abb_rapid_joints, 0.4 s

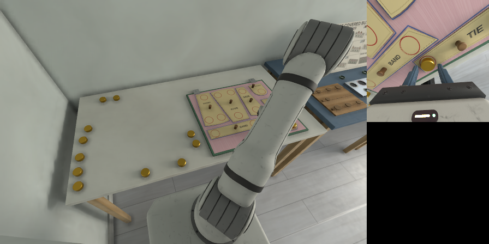R joints 51 41 103 -5 49 -14, 353 -388 41, -20 14 -97, -55 -83 0, 50. Torso joints 493. Base. Camera -4 129 718, 60 -17 -78, -28 -96 0
MoveAbsJ [51.1,41.4,103.4,-5.3,48.8,-13.6], vmax, fine, tool0;
g_MoveTo 50.3;
Set_torso [492.7];
Set_base [0.0,0.0,0.0];

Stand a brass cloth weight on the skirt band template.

MoveAbsJ [48.4,35.9,109.4,-4.9,49.1,-11.9], vmax, fine, tool0;
g_MoveTo 54.3;
